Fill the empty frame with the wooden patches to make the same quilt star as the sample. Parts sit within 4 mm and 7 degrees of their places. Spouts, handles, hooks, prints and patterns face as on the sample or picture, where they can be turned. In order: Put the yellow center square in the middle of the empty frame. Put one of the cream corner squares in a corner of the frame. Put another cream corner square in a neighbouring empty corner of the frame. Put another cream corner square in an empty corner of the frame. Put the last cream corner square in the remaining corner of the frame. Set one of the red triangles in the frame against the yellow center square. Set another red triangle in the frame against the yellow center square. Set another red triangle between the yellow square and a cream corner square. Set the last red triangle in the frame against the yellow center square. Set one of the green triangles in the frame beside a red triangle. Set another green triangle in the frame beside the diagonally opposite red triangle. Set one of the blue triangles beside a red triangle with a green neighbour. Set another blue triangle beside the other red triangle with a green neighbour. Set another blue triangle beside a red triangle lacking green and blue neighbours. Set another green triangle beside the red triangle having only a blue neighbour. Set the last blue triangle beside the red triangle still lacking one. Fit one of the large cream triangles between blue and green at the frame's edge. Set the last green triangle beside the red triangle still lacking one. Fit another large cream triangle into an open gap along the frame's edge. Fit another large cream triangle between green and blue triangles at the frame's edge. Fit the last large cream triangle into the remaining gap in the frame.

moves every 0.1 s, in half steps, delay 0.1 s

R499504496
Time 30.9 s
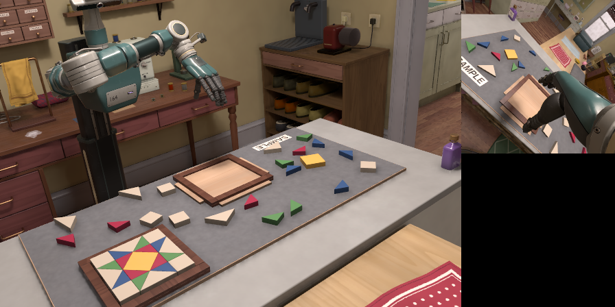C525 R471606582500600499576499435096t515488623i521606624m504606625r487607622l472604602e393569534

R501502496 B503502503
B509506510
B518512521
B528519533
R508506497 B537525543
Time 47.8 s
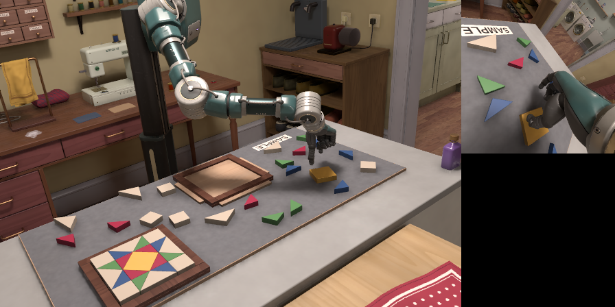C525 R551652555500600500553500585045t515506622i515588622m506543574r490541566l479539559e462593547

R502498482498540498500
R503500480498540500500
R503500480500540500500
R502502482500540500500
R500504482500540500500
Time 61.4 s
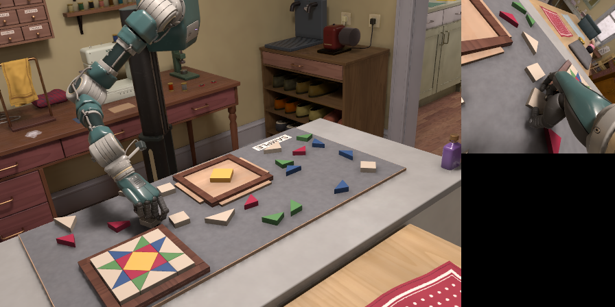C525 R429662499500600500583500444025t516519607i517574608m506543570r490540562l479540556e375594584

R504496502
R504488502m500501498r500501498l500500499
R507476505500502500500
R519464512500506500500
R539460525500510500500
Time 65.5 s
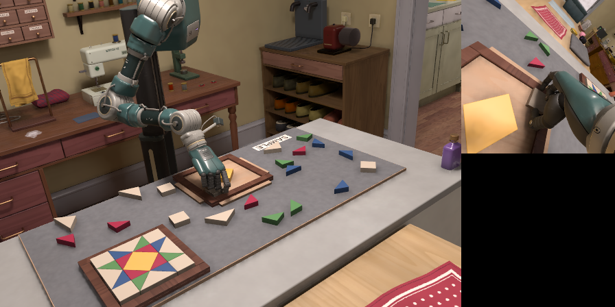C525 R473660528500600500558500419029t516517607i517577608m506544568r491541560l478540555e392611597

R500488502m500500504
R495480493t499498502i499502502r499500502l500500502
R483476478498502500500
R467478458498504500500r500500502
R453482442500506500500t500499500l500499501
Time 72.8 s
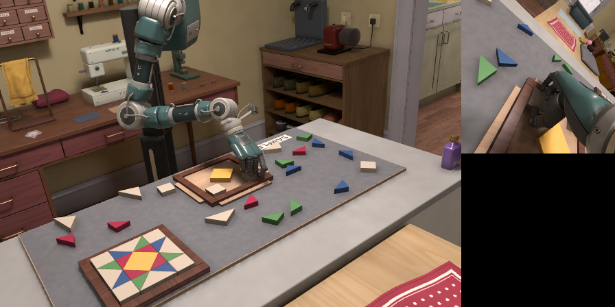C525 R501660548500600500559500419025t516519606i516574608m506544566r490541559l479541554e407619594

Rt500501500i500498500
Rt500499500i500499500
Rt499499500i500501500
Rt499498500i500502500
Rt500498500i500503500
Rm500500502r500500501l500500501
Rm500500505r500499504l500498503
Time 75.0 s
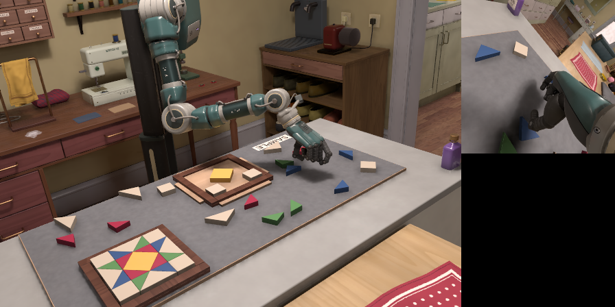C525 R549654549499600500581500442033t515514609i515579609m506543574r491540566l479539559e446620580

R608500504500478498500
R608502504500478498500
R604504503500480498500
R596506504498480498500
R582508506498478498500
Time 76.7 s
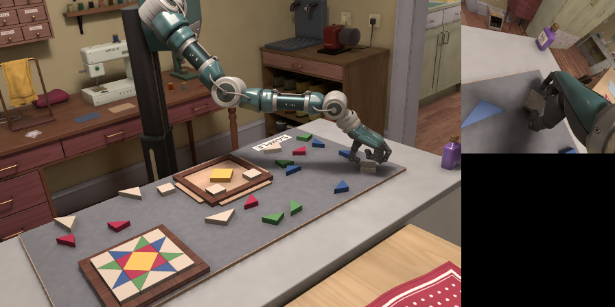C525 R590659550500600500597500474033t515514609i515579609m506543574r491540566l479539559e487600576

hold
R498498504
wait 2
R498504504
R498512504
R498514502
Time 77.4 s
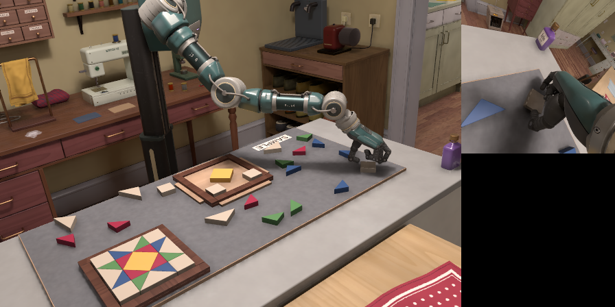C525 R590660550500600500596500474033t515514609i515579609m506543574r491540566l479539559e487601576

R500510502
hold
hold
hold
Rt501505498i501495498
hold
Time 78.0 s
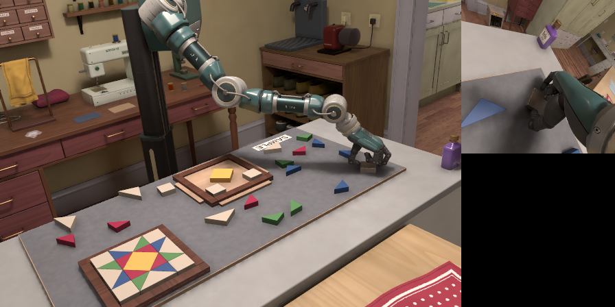C525 R590662550500600500597500474033t515514609i515579609m506543574r491540566l479539559e487600577

hold
Rt500504499i500496500
Rt500504500i500495500
Rt500501500i500499500
Rt500502499i500498499m500500499r499500499
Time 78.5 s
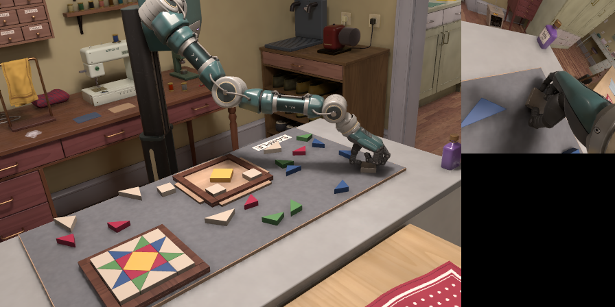C525 R590662550500600500596500474025t516519607i516574608m506543574r491540566l479539559e487600577

Ri500497499m500500497r500500497l500500498
Rt500503499
Rm500500497r500500497l500500497
Rm500500497r500500497
Rm500500497l501501498
hold
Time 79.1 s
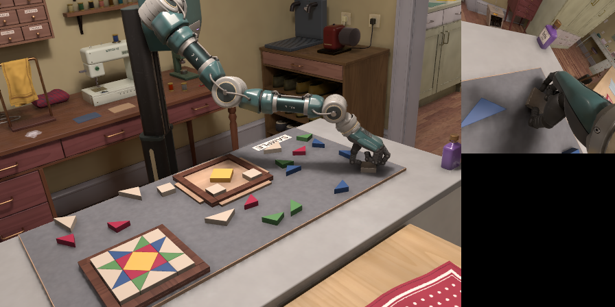C525 R590662550500600500596500474025t516519607i516574608m506543569r490540562l479539556e487600577

R498496504m500501498r500501498l500501498
R498488504
R487478504500502500500
R473468507498506500500m500500499r499501499
R448466514498510500500
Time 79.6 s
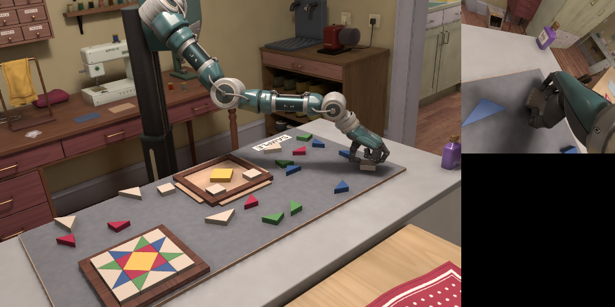C525 R589659550500600500596501473025t516519607i516574608m506544567r490541559l479540554e486601577

R425468521500514500500
R406474526502516500500
R396480527500518500500
R389486530500518500500
R389490530500518500500
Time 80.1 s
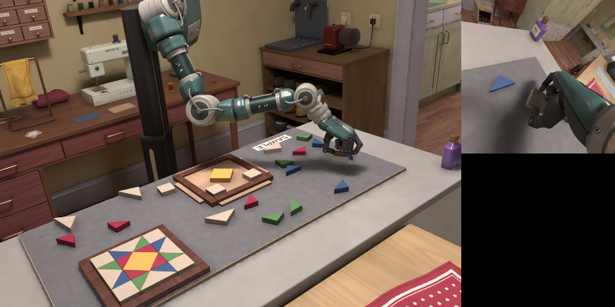C525 R567652555501600500592499460025t516519607i516574608m506544566r490541559l478540554e466614577

R389490530500516502500
R389492530500516502500
R387496530502518502500
R387498530502518502500e400510526
R387498530500518502500
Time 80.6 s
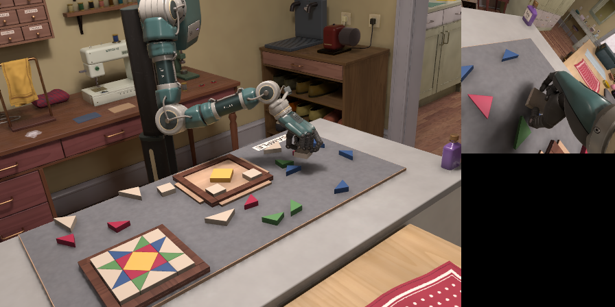C525 R539650562501600500584500446025t516519607i516574608m506544566r490541559l478540554e440621583

R388498528500518500500
R387500530500518500500
R389502530500518502500
R389502530500518502500
R389504530500516502500e393464537
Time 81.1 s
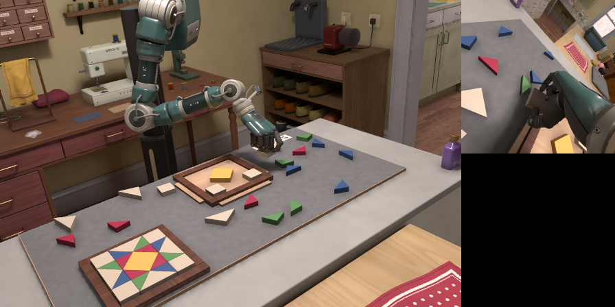C525 R510650568500600500575500434025t516519607i516574608m506544566r490541559l478540554e413620593

R394506529500516502500e393452517
R402506526500518500500e403450520
R417508522500518500500e422454528
R433510518500518502500e439460519
R456512515502514502500e461470507
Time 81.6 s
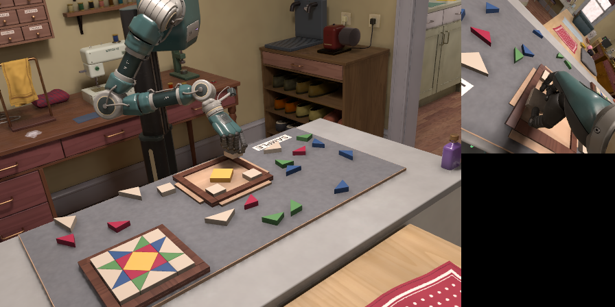C525 R485652574501600500564499423025t516519607i516574608m506544566r490541559l478540554e387609601

R477514509502510500500e479484507
R491514505500506500500e493496509
hold
hold
hold
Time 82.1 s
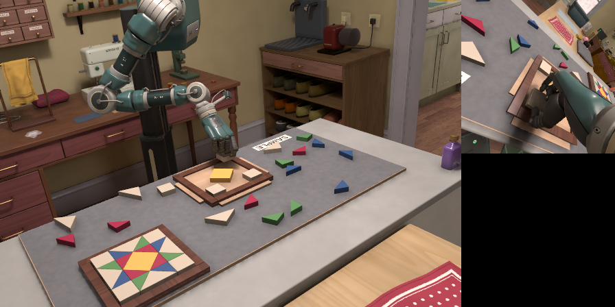C525 R480654575500600500558500419025t516519607i516574608m506544566r490541559l478540554e382605603

Ri501496498
hold
R504500501
hold
hold
hold
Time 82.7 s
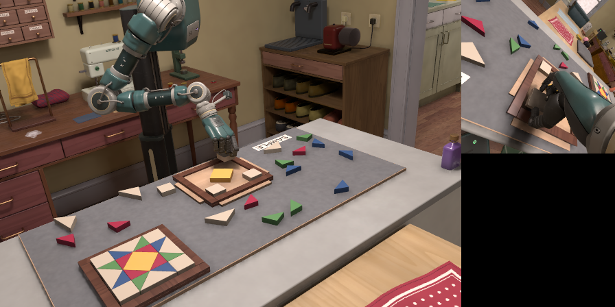C525 R480654575500600500558500419025t516519607i517574607m506544566r490541559l478540554e382606603

R500506502500502500500e499498492
R500512502e500498486
R502514502e500498488
R502516502e501500494
R502518502
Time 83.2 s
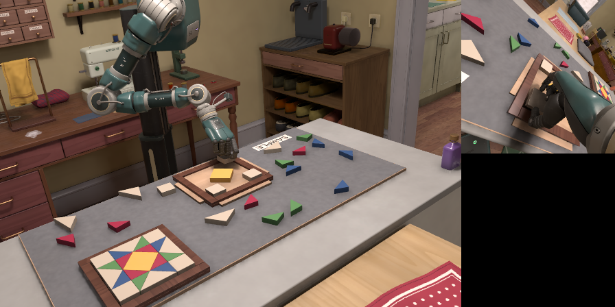C525 R480657575500600500558500418025t516519607i517574607m506544566r490541559l478540554e382605601

R501518504
R501512504
R501506504
hold
hold
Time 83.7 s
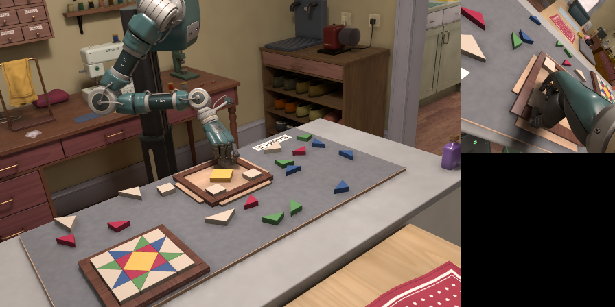C525 R480660575500600500558500418025t516519607i517574607m506544566r490541559l478540554e383606602

Ri500497499
Rt500501500i500499500
Rt500499500i500501500
Rt499498500
Ri500503500
Rt500498500m500500502r500500502l500500502
Rm500499505r500499504
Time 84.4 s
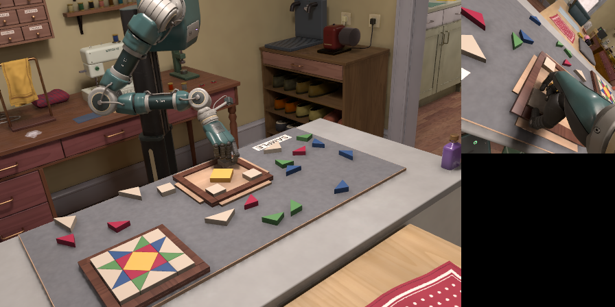C525 R481660576500600500558500418028t515517607i517576607m506544566r490541559l478540554e383606602

Rm500500506r500499504
Rm500500505r500499504l500500502
R502492502i499501500m500500503r500500502
R498482500t500498502i499503502r500500502l500500502
R479478487500502500500m500500501r500500502
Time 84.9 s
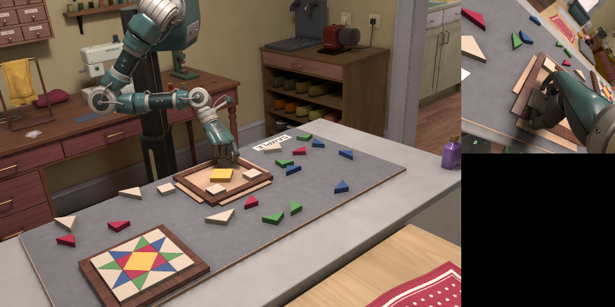C525 R481659576500600500558500418029t516516607i516577607m506544573r490540564l478540557e383606602

R459480471
R443484456500504500500l501500501
R434488449
R430492449500504500500e445432475
R432494449500504502500l500499501e451432476
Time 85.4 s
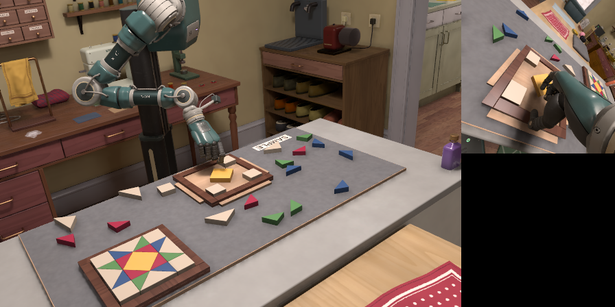C525 R468655566500600500556500417032t516514609i516580609m506544574r490540566l479540559e373596598

R432498449498504502500e456432482
R432500449498506500500e461434491
R432502449e466446512
R432502447500504500500e476464531
R430506447500504502500e481474536
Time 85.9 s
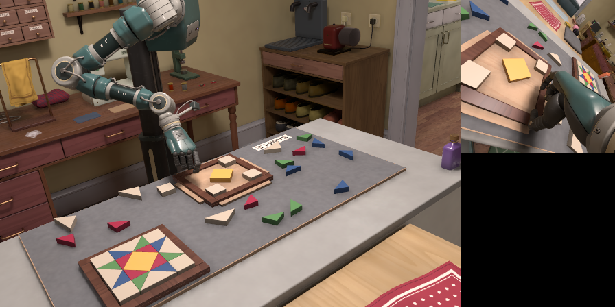C525 R450654552500600500553500415033t516514609i516580609m506544574r490540566l478539559e362580595

R434508449500506500500e489484537
R443512456e496494532
R454514466498504500500e499500522
R472516480498504502500e501506510
R489516491e504508502
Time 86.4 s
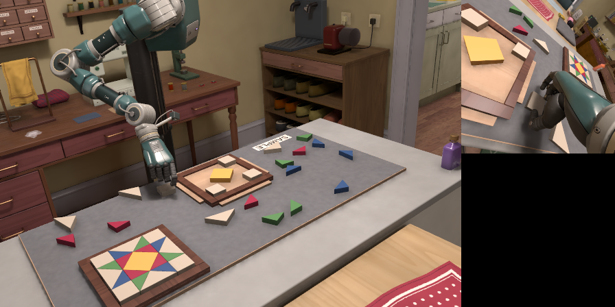C525 R435657540501600500549500413033t516514609i516580609m506544574r490540566l478539559e359576604

hold
R502504500
hold
R502500502
hold
R504506502
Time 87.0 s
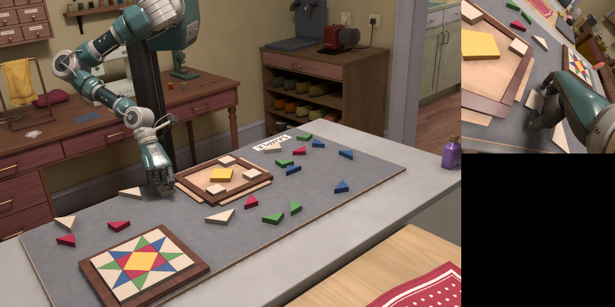C525 R434659539500600500549500413033t516514609i516580609m506544574r490540566l478539559e360577605

R504514502500498500500
R502516502
R502512502
hold
hold
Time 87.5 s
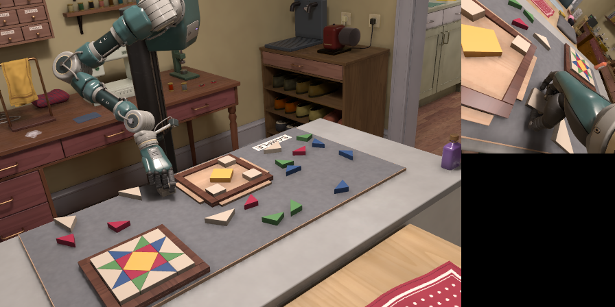C525 R434662539500600500549500413033t516514609i516580609m506544574r490540566l478539559e361578605

R502500500
Rt500505498i501495498
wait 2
Rt500503499i500495500
Rt501504499i501495500
Rt500501500i500499500
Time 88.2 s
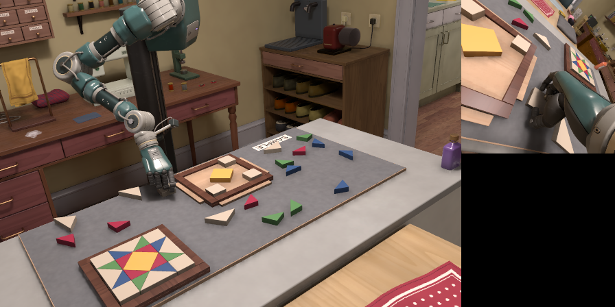C525 R434662539500600500549500413025t516519607i516574608m506544574r490540566l478539559e361579605

Rt500502499i500498499m500500499r500500499l501500499
Ri500497499m500500497r500500497l501500497
Rt500503499
Rm500500497r500500497
Rm500500497r500500497l500500498
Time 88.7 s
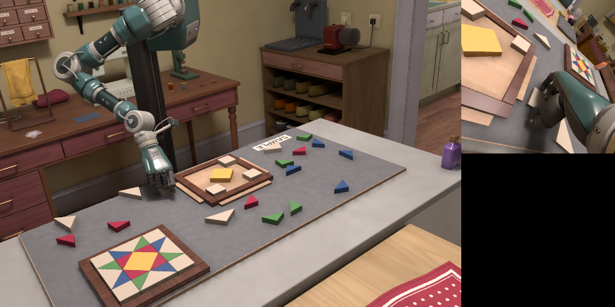C525 R434662539500600500549500413025t516519607i516574608m506544572r490540564l479539557e361579605

Rm500500497l500501498
hold
R502496502m500500497r500501498l500501498
R502490502
R505478505
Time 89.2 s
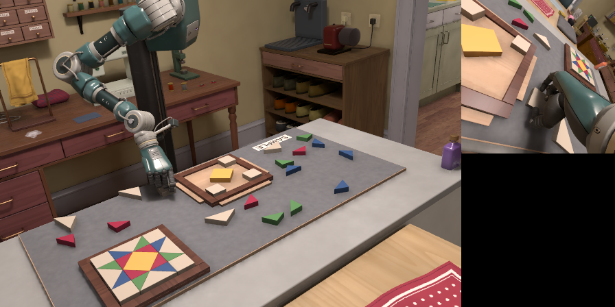C525 R434662539500600500549500413025t516519607i516574608m506544568r490540561l479540554e361578605

R513462508500498500500i501496499r500501499e494488501
R528454520500494500500e497496510
R548456538500492500500e502508512
R562466550500492500500
R570482555500492500500
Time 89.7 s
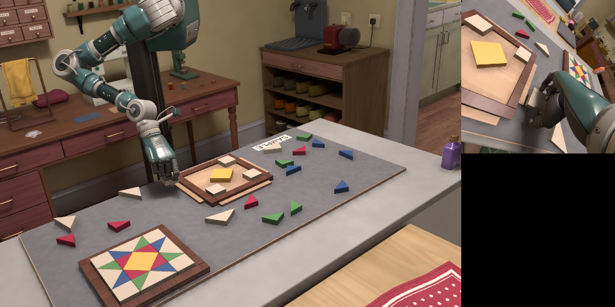C525 R439653543500600500552500415025t516519607i517574608m506544566r490541559l478541553e360577607

R564500552500492500500
R553512543500492500500
R535518529502492500500
R518518514502494500500
R507514505500496500500
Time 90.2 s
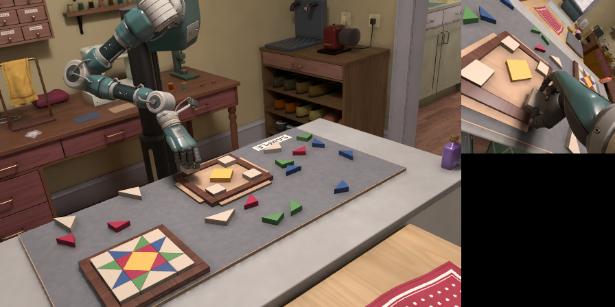C525 R453653555500600500558500418025t516519607i517574608m506544566r490541559l478541553e365587611

hold
hold
hold
R502506502
R502514500
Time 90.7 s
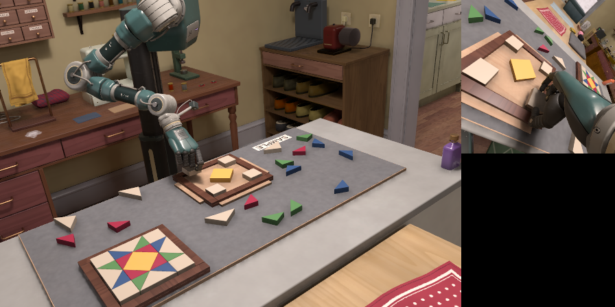C525 R453655555500600500559500419025t516519607i517574608m506544566r490541559l478541553e366587610

R502516500
R502516502500502500500
R502516502
R502516502
R500510502
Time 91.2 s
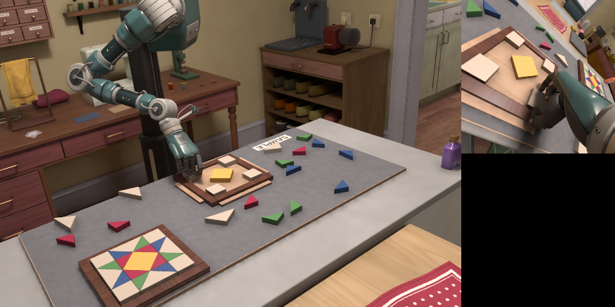C525 R453659555501600500559500419025t516519607i517574608m506544566r490541559l478541553e367589612

R498506502
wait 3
Rt500501500i500498500
Rt500501500i500499500
Rt499499500i500501500
Rt499498500i500502500
Rt499497501i500503500
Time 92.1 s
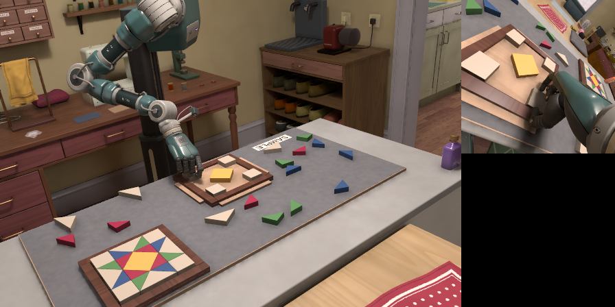C525 R453660555501600500559500419025t516519607i517574608m506544566r490541559l478541553e367589612

Rt501499500
Rm500500503r500500502l500500502
Ri499501500m500500505
R504496502t500499500m500500506
R504488502m500500505r500500502l500500502
R493482491500502502500t500502500i500499500m500500504r500499505l501498504
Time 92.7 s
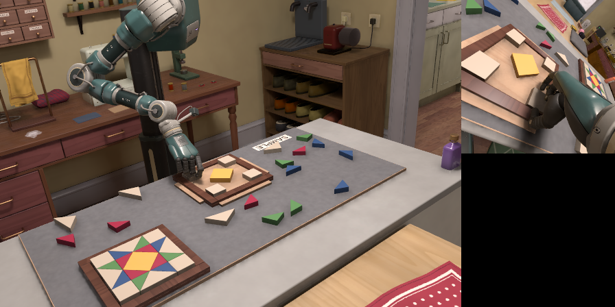C525 R453660555501600500559500419029t516517607i516577608m506544571r490541561l478541555e367589612

R479480471500506502500t500505499i500497499m500500501r500499503l501499503
R464482451500512500500t500503499i500498500m500500501r500499503l501499503
R452486435500518500500i500499500r500500501l500500501e484474470
R443490424500520500500t500502500i500497500m500500498r500500499l500500499e484474468
R440492418500522500500t500499500i500499500m500500501r500500501l500500501
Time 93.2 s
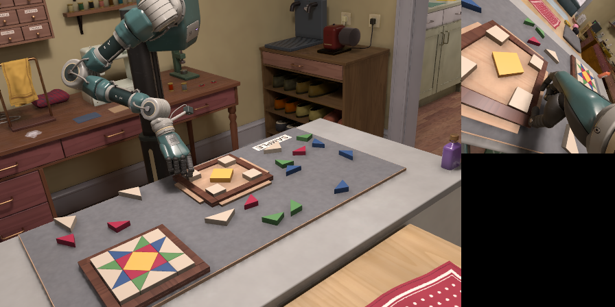C525 R446655546500600500552500415025t516520606i516575608m506544574r490540566l479539559e364585608

R436494415498522500500t500501500i500497499m500500499r500500499l500500499e498494484
R436494413498522502500i500499500m500500501r500500501l500500501e504506486
R436498413500522502500i500498500e511518489
R436500413500522502500t500502500i500497500m500500498r500501498l500501498e518528488
R434502413498522500500t501500500i500501500m500500501r500500501l501500500e529544494
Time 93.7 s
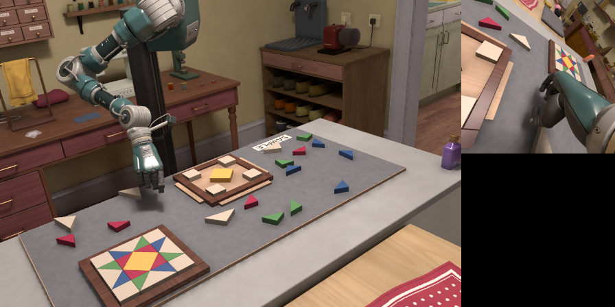C525 R430654524500600500535500406022t516521606i517572607m506544574r490540566l478539559e363583603

R434502415498522500500i500501500m500500501r500500501e532546488
R438504420500522502500t500499500l500500501e537548480
R443506424500520502500l500500501e532536468
R454510436500522502500e527526465
R462512447498522502500
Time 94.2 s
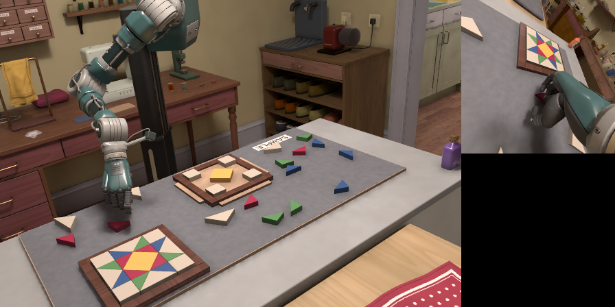C525 R415655504500600501518501402022t517521606i517572607m506544574r490540566l479539559e371594599

R474514464498518502500
R486512482498514500500
R497510496
R502506500500504502500
hold
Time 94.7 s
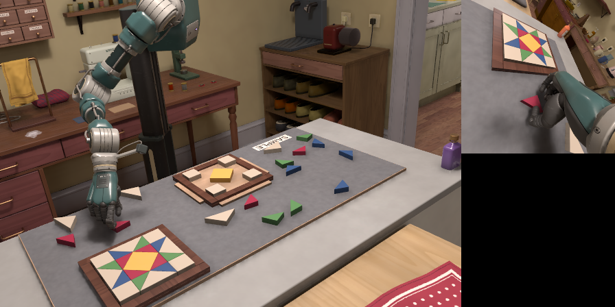C525 R407659493501600500502500400022t516521606i517572607m506544574r490540566l479539560e375597595

hold
hold
R504506502500498500500
R504512502
R502514502500498500500
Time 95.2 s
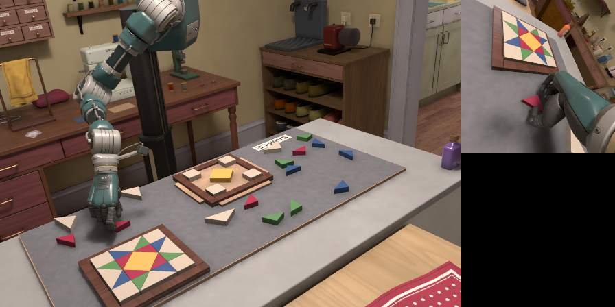C525 R407660493500600500502500400022t516521606i517572607m506544574r490540566l479539560e376598594

R502510500
R502506500
hold
hold
Rt500503500i500498500
Rt501505500i501495500
